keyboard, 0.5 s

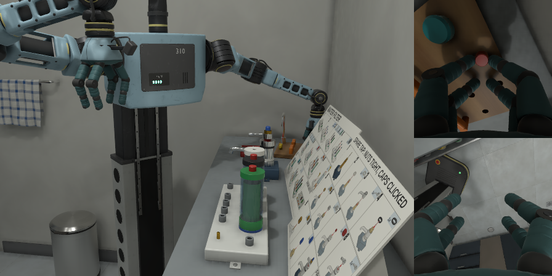R -225 114 791, -1 100 0, -46 0 -89, 56, tips 19 -36 131, 19 36 131, -19 36 131, -19 -36 131. L 483 430 1562, 0 100 0, 68 0 -73, 15, tips 19 14 132, 19 -17 132, -19 -12 131, -19 12 131. Base. Camera 464, 0 24 97, 100 0 0

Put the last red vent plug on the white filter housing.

L> a2 r33 s5 x15 thumb 0 -9 -4 index 0 15 -6 middle 0 12 -6 ring 0 -12 -6
